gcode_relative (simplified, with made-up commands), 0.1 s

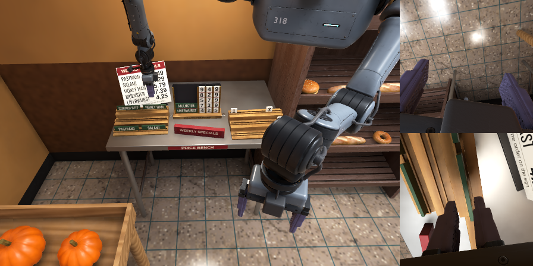R -68 -649 162, 0 0 -100, -93 -37 0, 22. L 569 -3 392, 0 0 -100, 0 -100 0, 94. Base. Camera 852 -40 857, -69 -26 -68, -34 94 -2

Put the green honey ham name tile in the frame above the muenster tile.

T1 G91 G1 X1.0 Y-3.0 Z-14.9 A0.1 B-0.1 C0.2 S21.9
